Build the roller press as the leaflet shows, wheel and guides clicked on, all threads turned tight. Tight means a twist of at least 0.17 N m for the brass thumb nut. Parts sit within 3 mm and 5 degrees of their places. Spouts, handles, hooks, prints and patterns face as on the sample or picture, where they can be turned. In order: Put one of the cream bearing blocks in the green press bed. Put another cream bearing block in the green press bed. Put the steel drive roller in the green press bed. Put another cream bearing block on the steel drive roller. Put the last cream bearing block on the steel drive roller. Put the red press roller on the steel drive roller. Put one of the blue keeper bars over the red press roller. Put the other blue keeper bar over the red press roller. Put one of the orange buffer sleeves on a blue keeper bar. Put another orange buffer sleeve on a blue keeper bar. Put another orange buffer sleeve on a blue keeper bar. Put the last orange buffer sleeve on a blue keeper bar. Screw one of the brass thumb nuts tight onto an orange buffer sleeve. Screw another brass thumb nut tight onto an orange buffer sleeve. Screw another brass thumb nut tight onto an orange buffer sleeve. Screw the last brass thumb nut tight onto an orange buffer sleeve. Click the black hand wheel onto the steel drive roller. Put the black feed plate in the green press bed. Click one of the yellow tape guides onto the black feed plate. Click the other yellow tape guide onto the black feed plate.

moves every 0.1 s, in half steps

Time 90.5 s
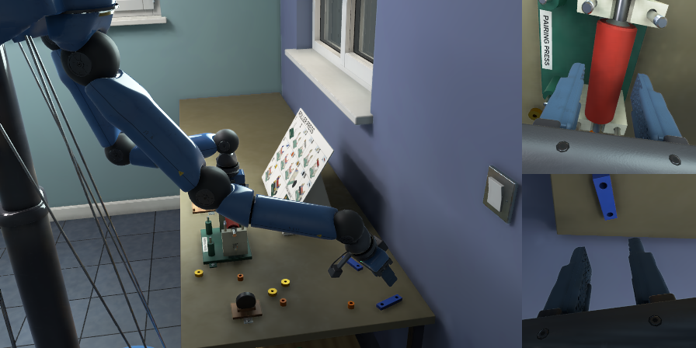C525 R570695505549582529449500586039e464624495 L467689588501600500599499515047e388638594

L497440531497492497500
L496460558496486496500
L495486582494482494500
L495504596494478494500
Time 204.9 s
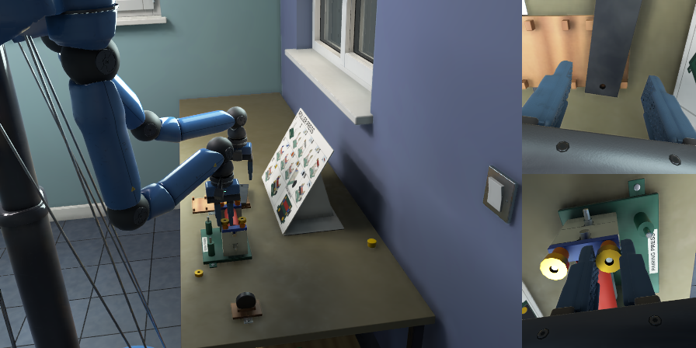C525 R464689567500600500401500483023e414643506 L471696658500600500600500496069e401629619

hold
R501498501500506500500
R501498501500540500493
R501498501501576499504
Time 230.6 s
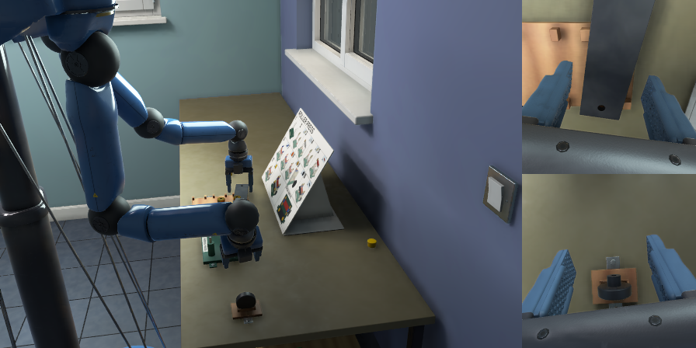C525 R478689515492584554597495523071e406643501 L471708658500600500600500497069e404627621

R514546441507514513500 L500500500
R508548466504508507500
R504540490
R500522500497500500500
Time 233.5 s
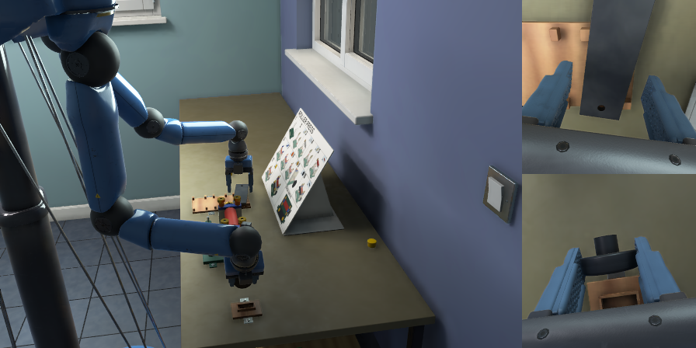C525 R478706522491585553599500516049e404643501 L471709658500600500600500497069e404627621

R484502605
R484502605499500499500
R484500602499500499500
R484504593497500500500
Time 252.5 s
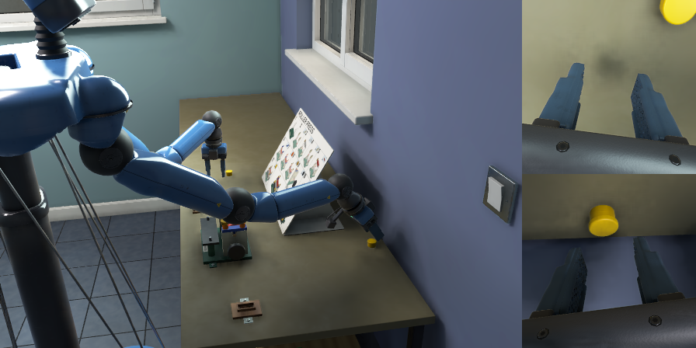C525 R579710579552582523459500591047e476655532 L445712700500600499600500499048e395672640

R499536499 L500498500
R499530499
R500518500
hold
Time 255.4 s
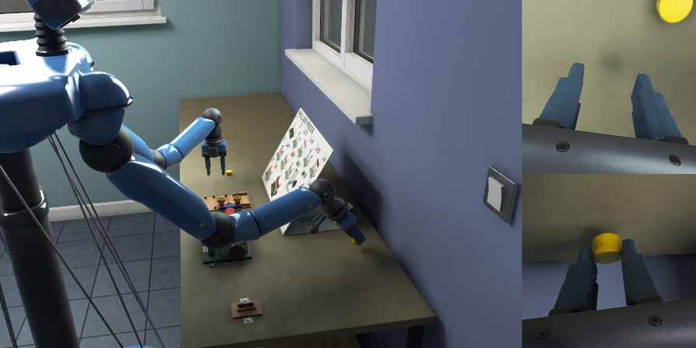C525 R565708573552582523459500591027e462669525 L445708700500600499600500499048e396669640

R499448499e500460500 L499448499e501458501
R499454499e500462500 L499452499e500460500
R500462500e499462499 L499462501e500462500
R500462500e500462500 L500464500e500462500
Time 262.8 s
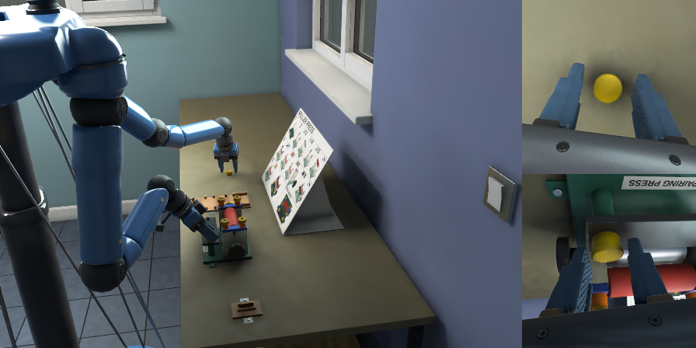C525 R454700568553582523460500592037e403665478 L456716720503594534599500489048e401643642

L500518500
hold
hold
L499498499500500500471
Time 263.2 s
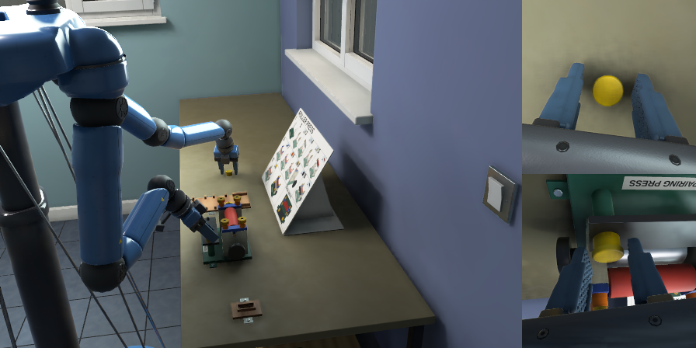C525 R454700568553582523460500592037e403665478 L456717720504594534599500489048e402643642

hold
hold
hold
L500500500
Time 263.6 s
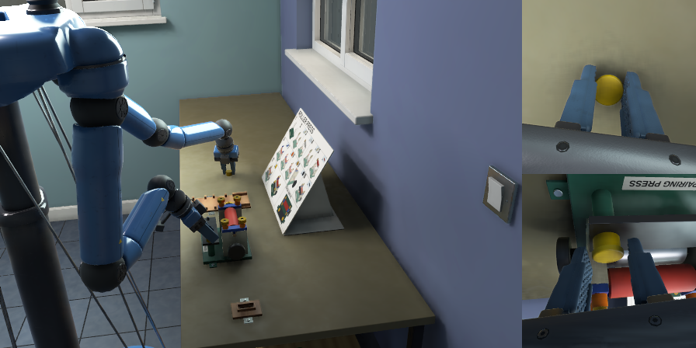C525 R454701568553582523460500592037e403665478 L456717720503594534599500489027e402643642

hold
R500496500
R500476500
R500452500
R500436500
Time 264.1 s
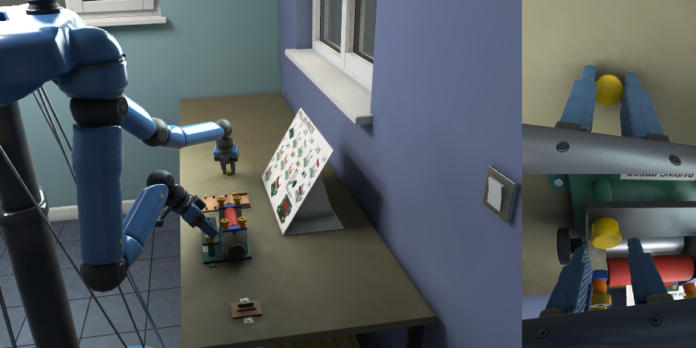C525 R454697567553582523460500591037e404665479 L456717720503594534599500489027e402643642

R506428500501502501500 L500496500
R525434503506508506500 L500476497
R548446505510514510500 L500456489500502500500
R565466508514520514500 L498456459499506499500
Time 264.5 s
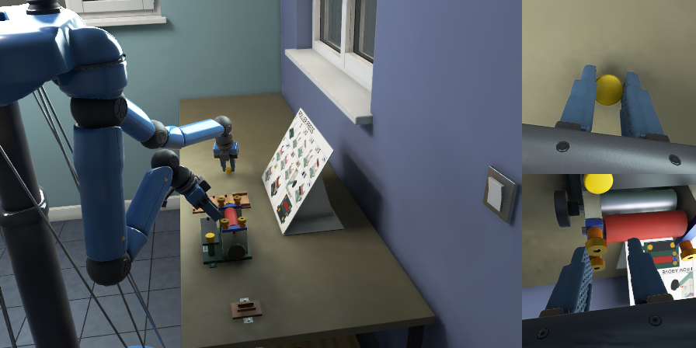C525 R458682568551583524463496593037e404667487 L456714719504594534599500489027e400645640

R574482508518524515500 L495466428497508500500
R578488507518524515500 L495476408499510501500
R581486507517524517500 L495480400499512501500
R581488507517526517500 L492482397499514501500
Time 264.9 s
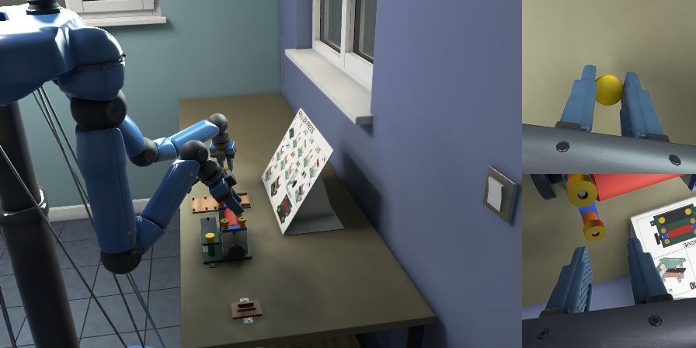C525 R477677570544586527484478596037e409668500 L455706700507594533598500481027e393656626

R579488508516526515500 L494482398499514501500
R574490508516524515500 L494484398499512501500
R568492508514522514500 L494484395499512501500
R547506504509516511500 L494482395500512500500
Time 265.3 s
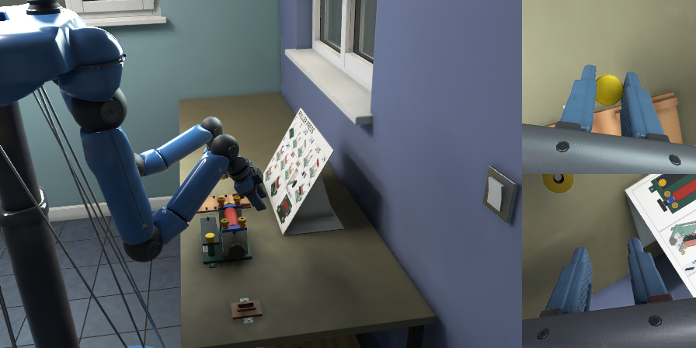C525 R494676572539587530506466594037e420667510 L454702677509594532596500471027e384663613

R524520501506508506500 L495482397499512499500
R508516500 L494482398497514500500
R500504500500500500500 L492480397499514501500
L495482397500512500500
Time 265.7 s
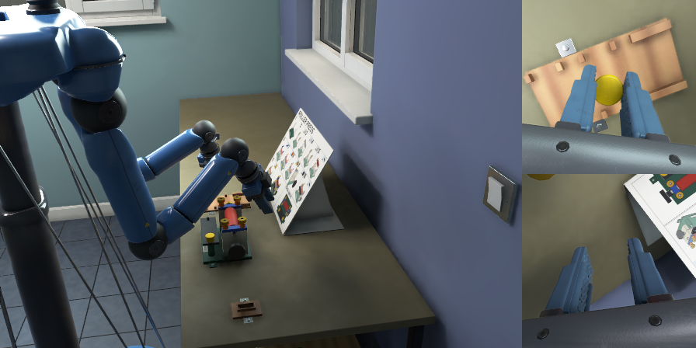C525 R497679572537588530510464593037e422667510 L452698657512594531593500463027e376666604

L495482397500512500500
L495482397500512500500
L495482397499514501500
L495482397499514501500
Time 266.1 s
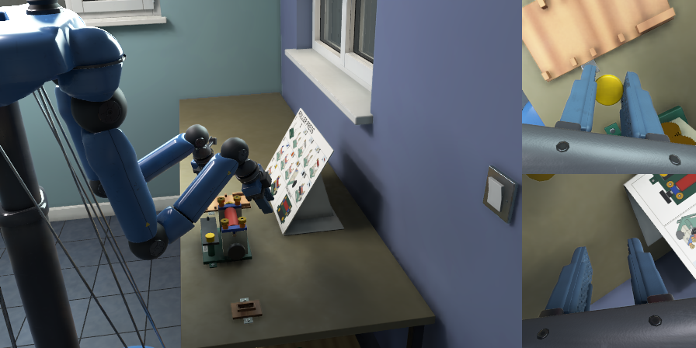C525 R497678572537588530510464593037e422667510 L451693632516594530588501453027e369668598

L495482397499512499500
L495482397499512499500
L495486400500512500500
L495506411500512500500
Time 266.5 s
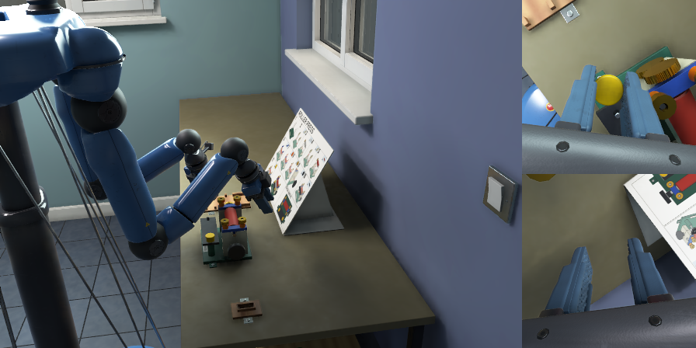C525 R497678572537588530510464593037e422667510 L449689612519594529584500446027e366668595

L497528429500510500500
L498540459
L500538486
L500522500
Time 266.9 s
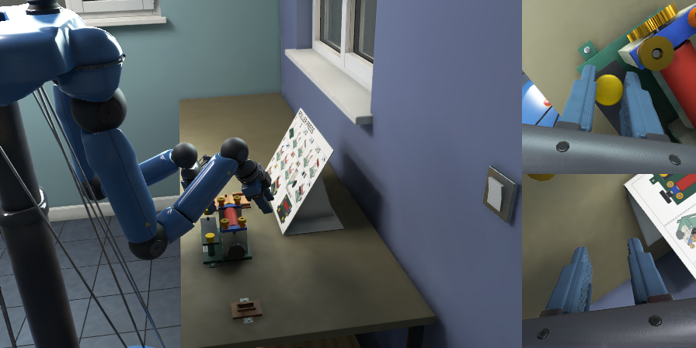C525 R497678572537588530510464593037e422667510 L448696599520594528581500441027e363668595

L500508500
hold
hold
hold
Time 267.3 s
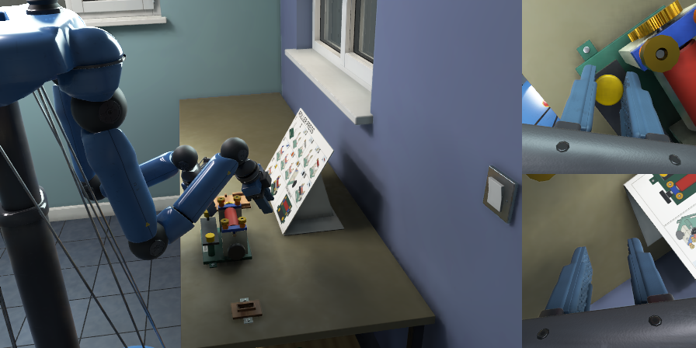C525 R497678572537588530510464593037e422667510 L449697599520594528581500441027e362668595

L499500501
L499504501
L500506500
L500508500
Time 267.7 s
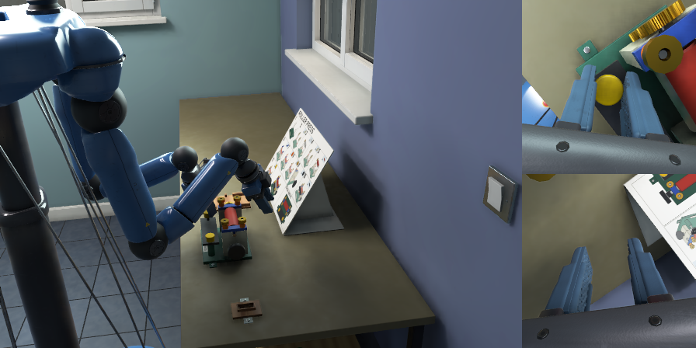C525 R497678572537588530510464593037e422667510 L448698599520594528581500441027e362668595

L500510500
L500510500
L500506500
hold
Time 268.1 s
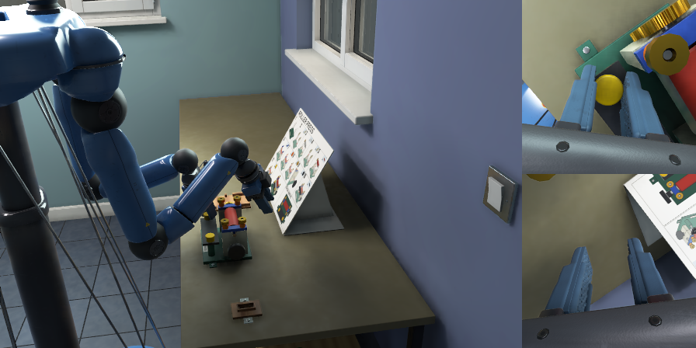C525 R497678572537588530510464593037e422667510 L448700600520594528581500441027e361668595

hold
L499508499
L499518499
L500520500
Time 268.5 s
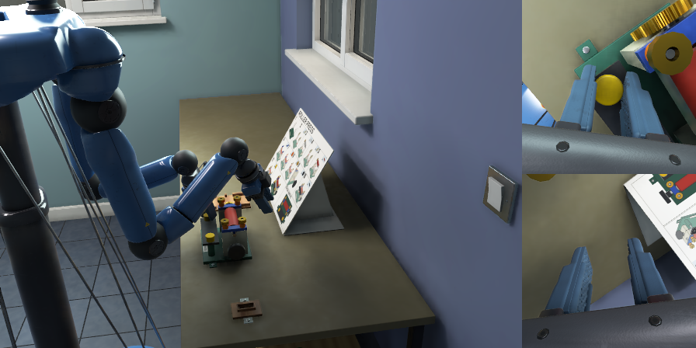C525 R497678572537588530510464593037e422667510 L448701599520594528581500442027e361668595

L500526500
L500532500
L500534500
L500536500497502503500
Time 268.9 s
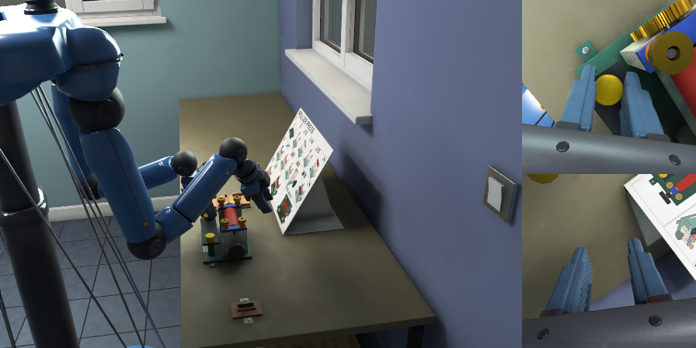C525 R496678572538588530510464593037e422667510 L448701599521593529581500442027e361668595

L500534500
L500522500
L500510500
L500502500
L500496500
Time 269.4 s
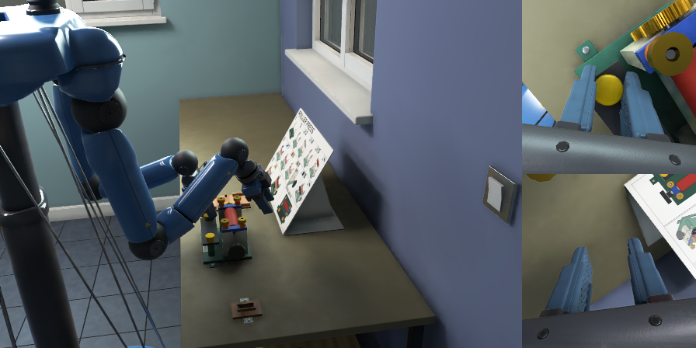C525 R497679572537588530510464593037e422667510 L448701599520594528581500441027e361668595

hold
hold
hold
hold
L500496500500500500510
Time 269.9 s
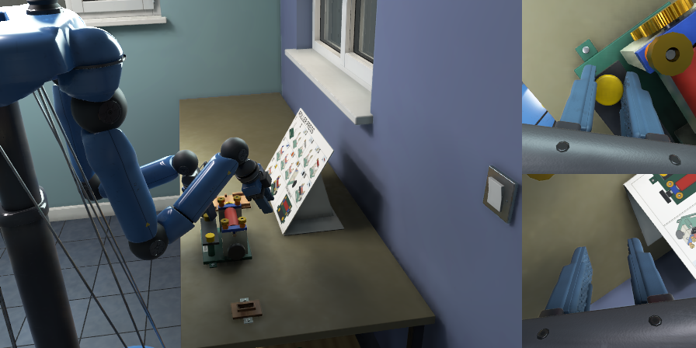C525 R497678572537588530510464593037e422667510 L448701599520594528581500441027e361668595

L500498500
hold
R500500500
hold
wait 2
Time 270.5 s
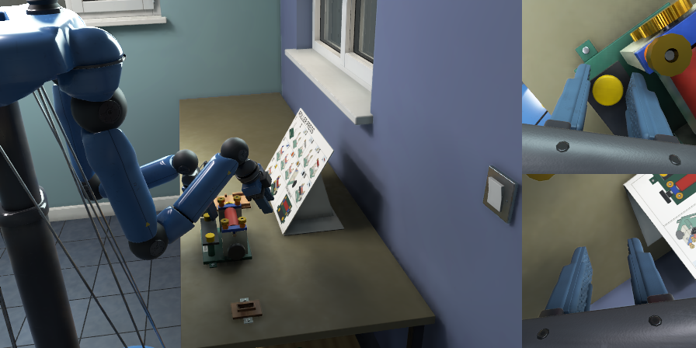C525 R497678572537588530510464593037e422667510 L449701600520594528581500441037e361668595

L499496499
L499478499
L497456500499500499500
L489438500500500494500
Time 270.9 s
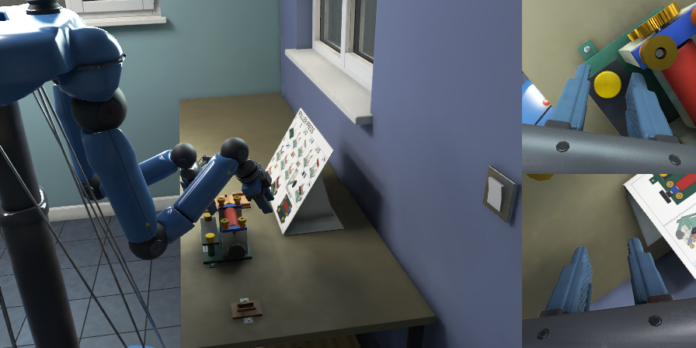C525 R497678572537588530510464593037e422667510 L448696599521594527581499441037e362668595

L476428499501500487500
L462428499501500482500
L453434499500500477500
L462448499500500480500
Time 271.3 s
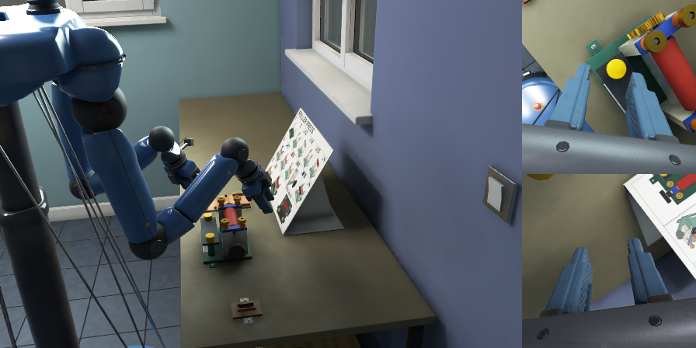C525 R497678572537588530510464593037e422667510 L440679599535590528580487441037e354668597

L475466500501500487500
L489484500
hold
hold
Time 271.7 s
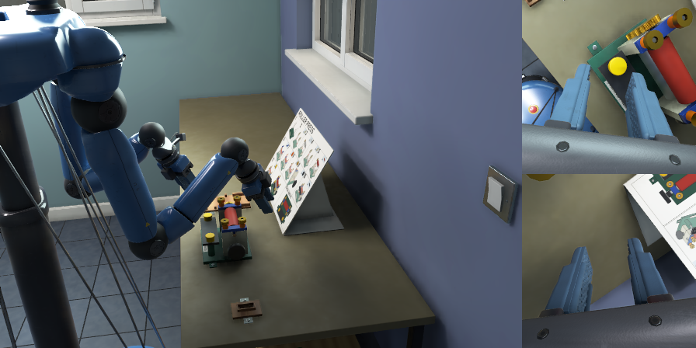C525 R497678572537588530510464593037e422667510 L437676599538588528579484441037e350668598

hold
hold
hold
hold
L500500500
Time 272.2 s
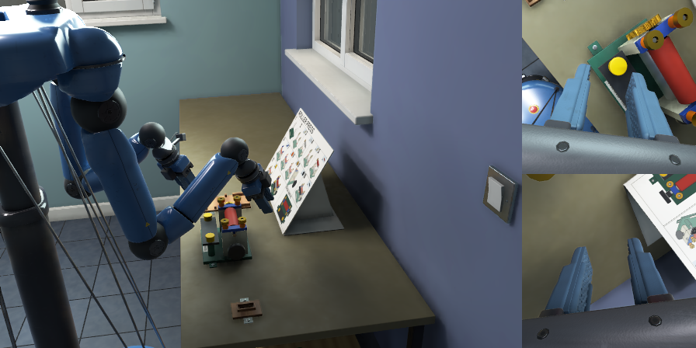C525 R497678572537588530510464593037e422667510 L437676599538588528579485441037e350668598

hold
hold
hold
hold
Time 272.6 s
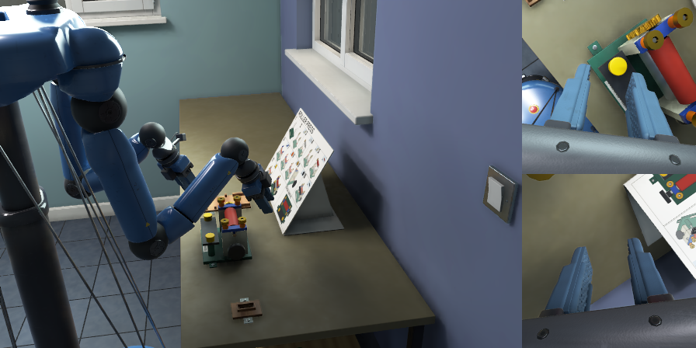C525 R497678572537588530510464593037e422667510 L437676599538588528579485441037e350668598

hold
hold
hold
hold
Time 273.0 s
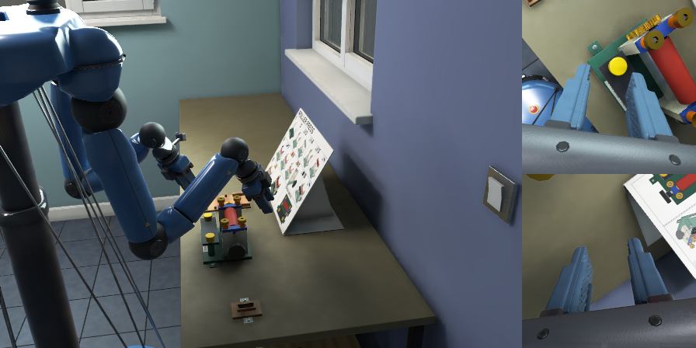C525 R497678572537588530510464593037e422667510 L437676599538588528579485441037e350668598

done
